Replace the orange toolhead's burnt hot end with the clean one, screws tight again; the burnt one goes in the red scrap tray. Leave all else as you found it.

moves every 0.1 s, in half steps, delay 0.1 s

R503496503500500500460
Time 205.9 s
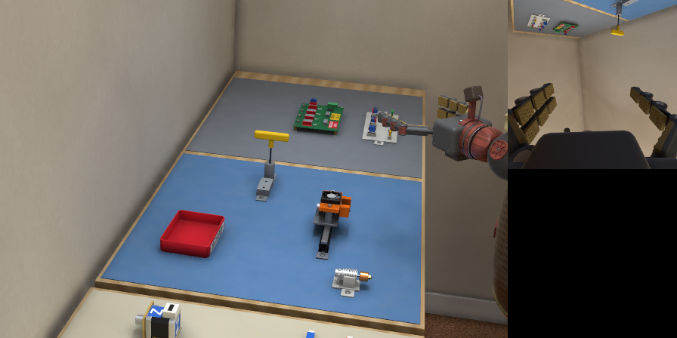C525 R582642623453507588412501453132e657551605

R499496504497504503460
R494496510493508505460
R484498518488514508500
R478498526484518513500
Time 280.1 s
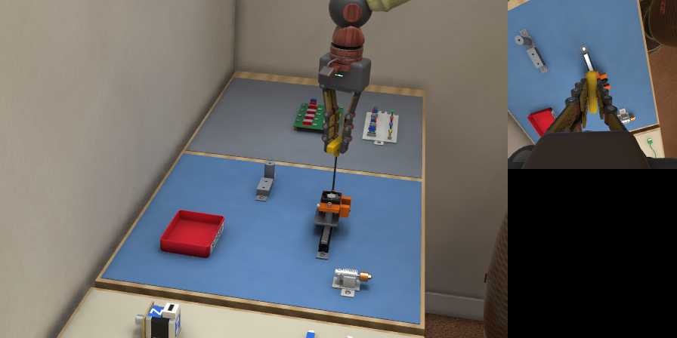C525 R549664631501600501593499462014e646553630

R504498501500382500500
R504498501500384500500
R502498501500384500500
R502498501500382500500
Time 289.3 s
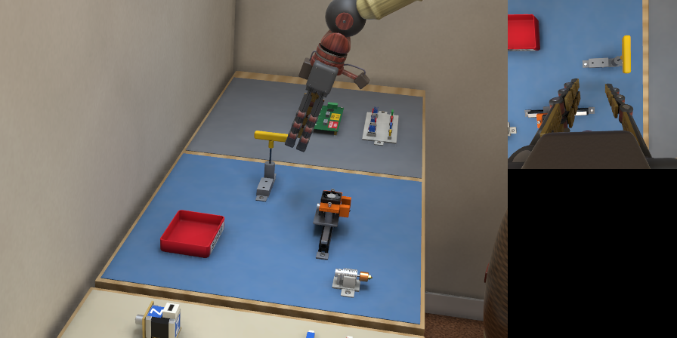C525 R533672654471596506518500598053e645556636

R558514418503500527533
R559516419503500527500
R557518422503498524500
R547518430503498521500
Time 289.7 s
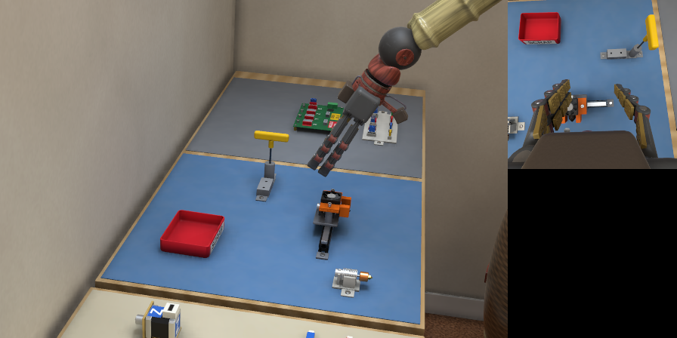C525 R545676637452587509519499598088e664554630

R538516443501500520500
R528512461500500513500
R521506476499500507500
R510504488499500504500
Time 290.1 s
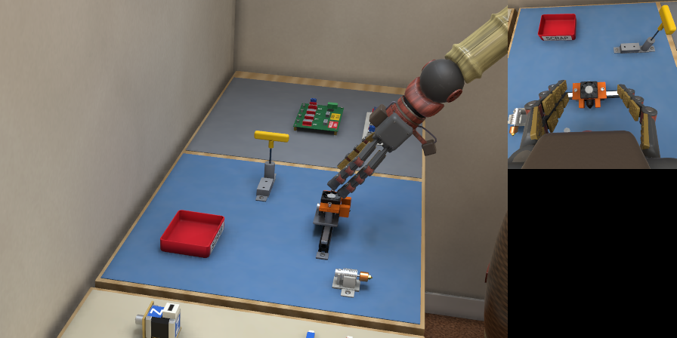C525 R553679625441580511518500598094e678562629

R507502492
hold
R506498500
hold
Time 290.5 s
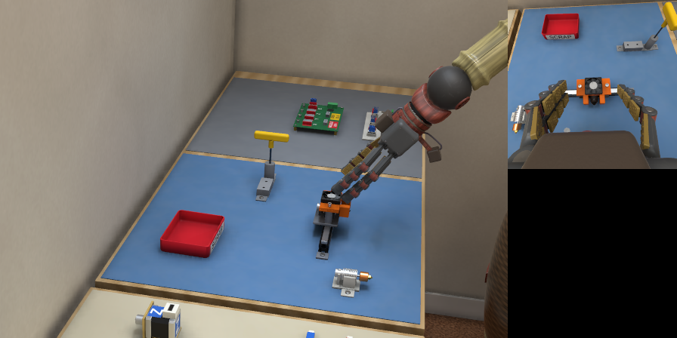C525 R555681622439579511518500598094e681565629

R504496501502500501500
hold
R502496501
hold
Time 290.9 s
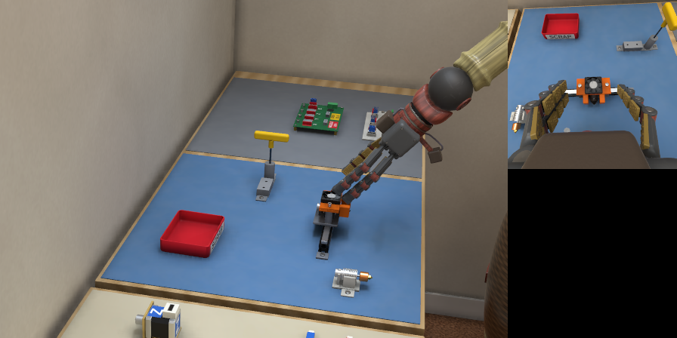C525 R555681622439578511518500598094e681565629

hold
R496514505
R489530506498500499500
R486538507
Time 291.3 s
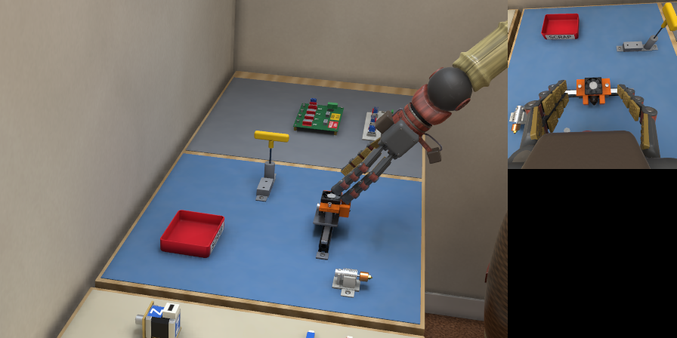C525 R554682622439578512518500598094e680566629

R486534504
R492528503
R496518502
R499508502
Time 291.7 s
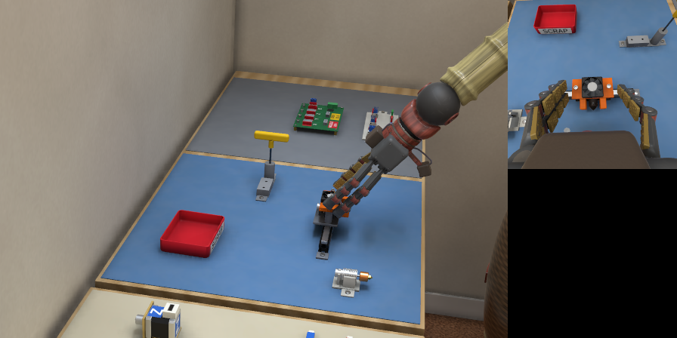C525 R551690623440579511518500598094e674570628

hold
hold
R504496501500500500480
hold
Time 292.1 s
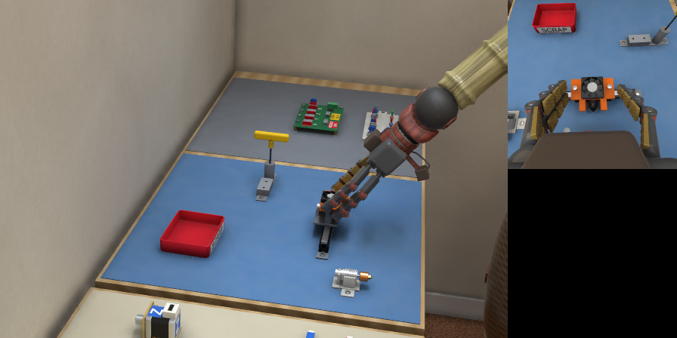C525 R551692623440579511518500598094e674572628

hold
hold
hold
hold
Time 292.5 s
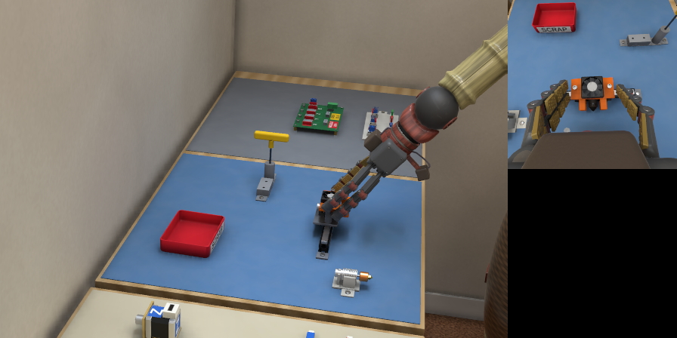C525 R551692623440579511518500598086e674571628

hold
hold
hold
R502496501500500500494
hold
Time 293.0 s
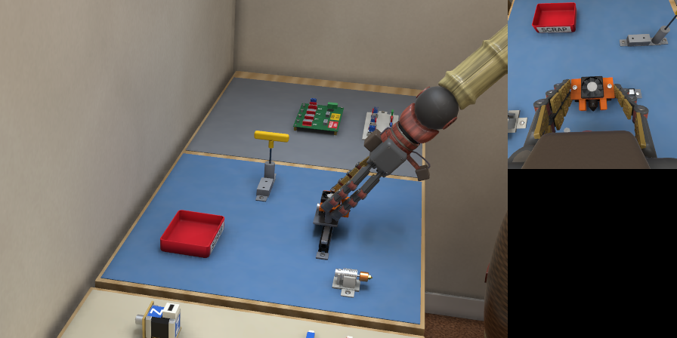C525 R551692623440579511518500598079e674571628

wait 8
R502496501
hold
hold
R502494501
R502492501
R502488501
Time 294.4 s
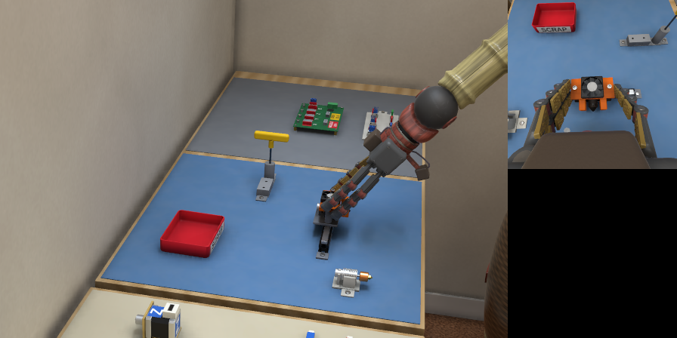C525 R551692623440579511518500598079e673571628

R502486501
R500484500
R503486500
R504488501
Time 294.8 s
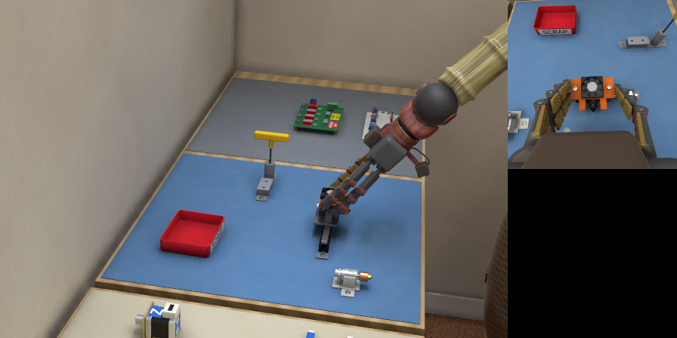C525 R550689623440579511518500598079e674570628

hold
hold
hold
hold
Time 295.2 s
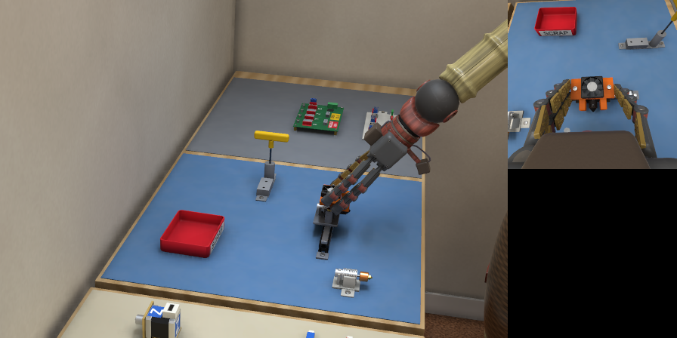C525 R551688623440579511518500598079e674569628

R524488497
R543478492500500497500e542494507
R553470493498500487500
R551472493494500474500
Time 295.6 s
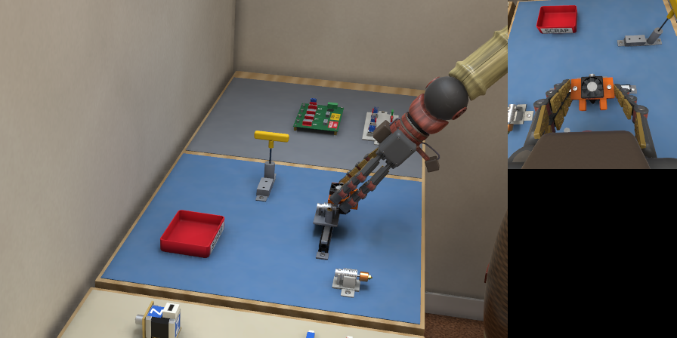C525 R556686622441580511518500598079e679569629

R545490494493500465500
R542512491494500461500
R542534491494500464500
R538552493494500471500
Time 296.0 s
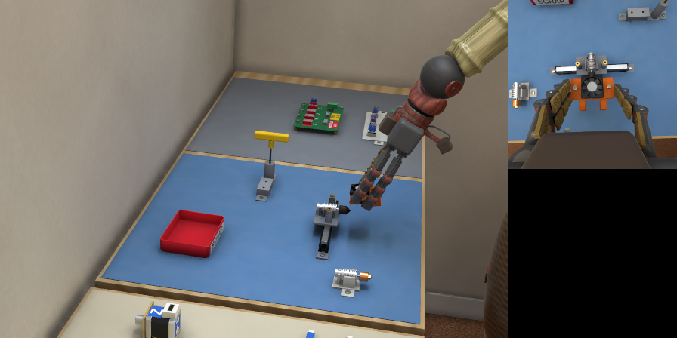C525 R566685620462592507518500598079e674556628

R524562497496500483500
R511562499498500493500
R504552501
R503538500
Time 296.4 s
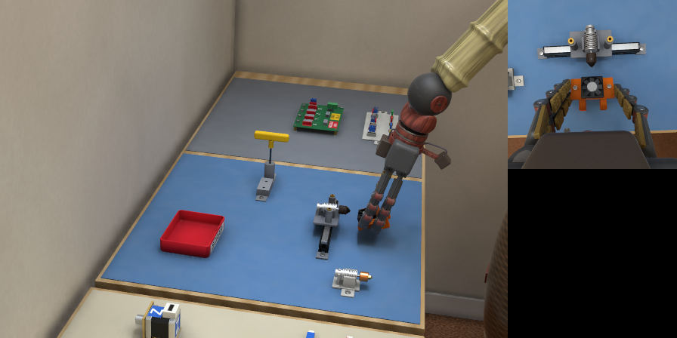C525 R570699620473596505518500598079e663557627

R503524500
R503516500
R502508501
hold
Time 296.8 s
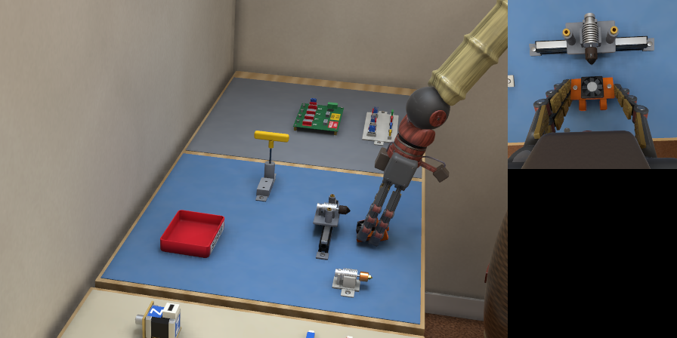C525 R570704620472596505518500598079e658560626

hold
R502496501500500500515
hold
hold
R504496501
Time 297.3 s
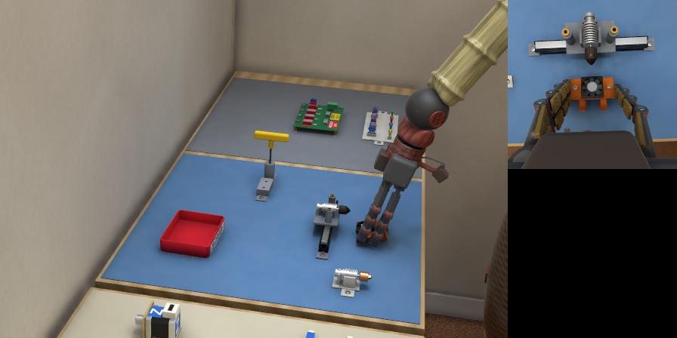C525 R569705620473596505518500598079e658560626

hold
hold
hold
hold
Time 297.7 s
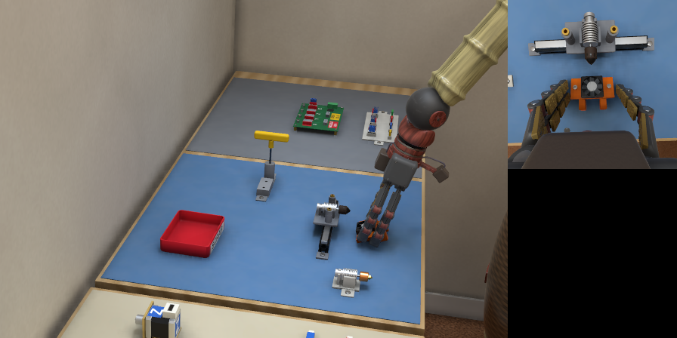C525 R570704620473596505518500598093e658560626

hold
hold
R506476500
R507454501499500502460
R503436500501500508460
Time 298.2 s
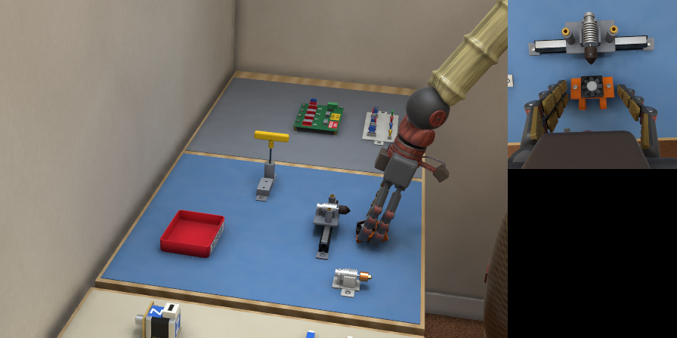C525 R570703620473596505518500598094e659559627

R495432503503500515460
R482446506506500524500
R472464508506500529500
R471476506505500531460
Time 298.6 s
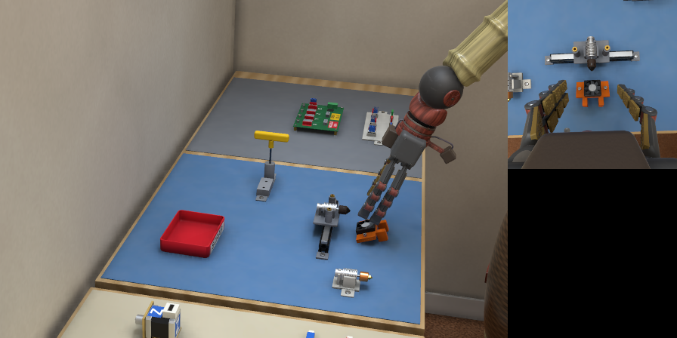C525 R568690620462592507518500598092e671556628

R475478505503500527460
R482482503503500521460
R490486502502500513468
R496492502502500507500
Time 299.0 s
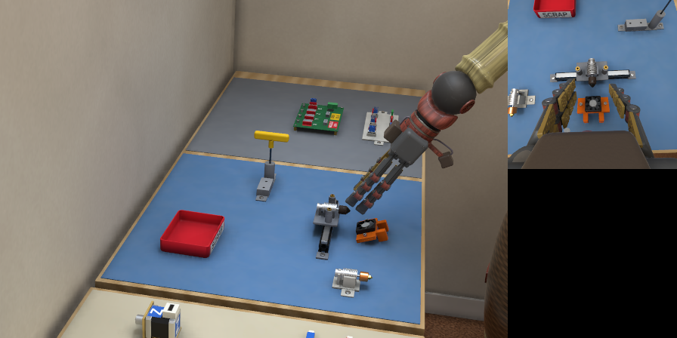C525 R562687621446583510518500598059e680563629

R497494503500500506500
hold
hold
R503496500
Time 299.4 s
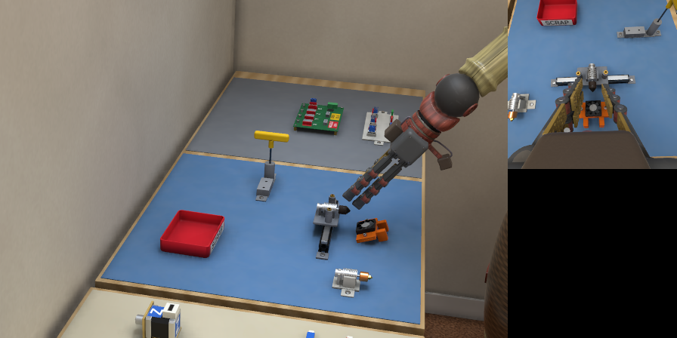C525 R561686621443581510518500598036e682565630

hold
hold
hold
R497514503
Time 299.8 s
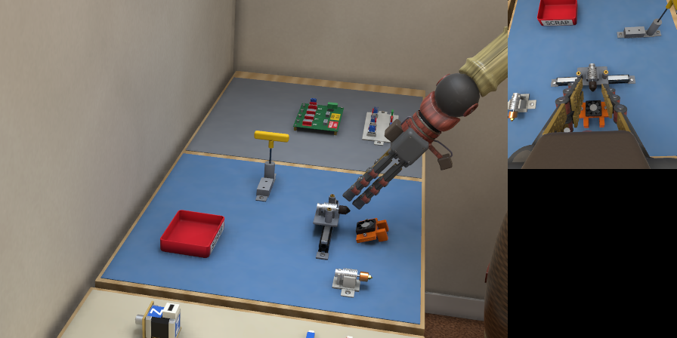C525 R561686621443581510518500598036e682565630

R495530503
R492534503
R492528503
R495522503
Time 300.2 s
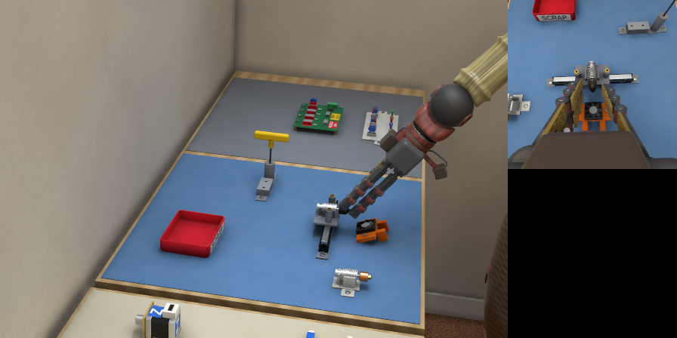C525 R559692622443581510518500598036e679568629

R496516502
R499508502
hold
hold
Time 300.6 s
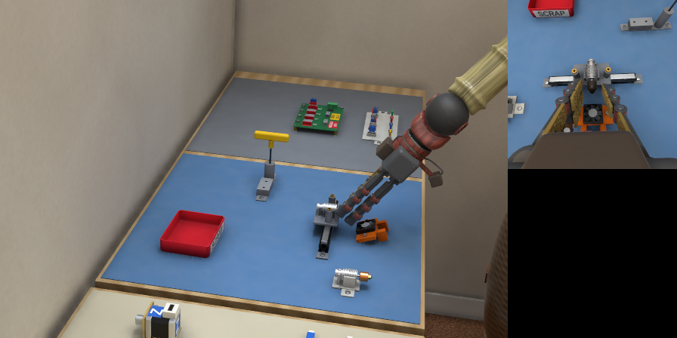C525 R558696622443581510518500598036e677572629

R503494500502498501464
hold
R503496500500500500500
hold
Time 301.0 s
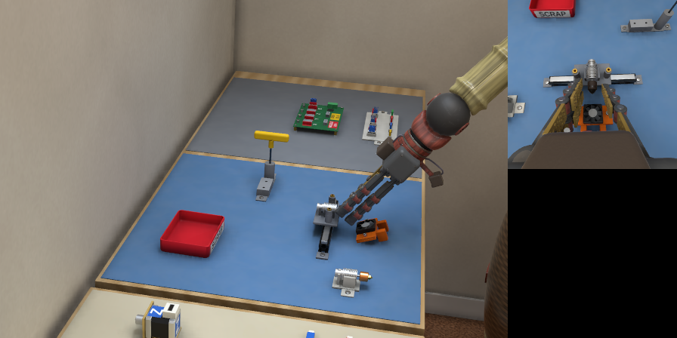C525 R558696622442581510517500598036e677572629

hold
R502496501
hold
hold
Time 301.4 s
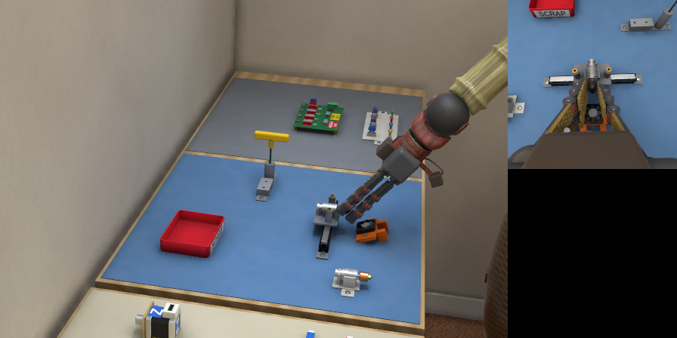C525 R558696622443581510518500598018e677572629

hold
hold
hold
hold
